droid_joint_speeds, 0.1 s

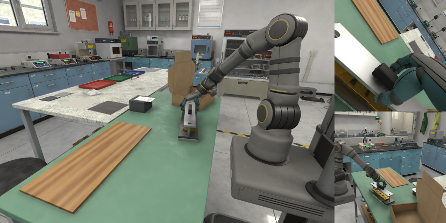R joints 73 4 31 128 52 34 -94, 391 -178 893, 2 -4 -100, 98 19 1, 48, tips 12 8 104, 17 69 105, 4 69 105. Torso joints 480. Base. Camera 253 618 1224, 29 -88 -39, -95 -32 2

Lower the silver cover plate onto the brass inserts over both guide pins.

[0.00, 0.00, 0.00, 0.00, 0.00, 0.00, 0.00, 0.58, 0.000, 0.000, 0.000, 0.000, 0.000, 0.000, 0.000, 0.000, 0.000, 0.000, 0.000, 0.000, 0.00]
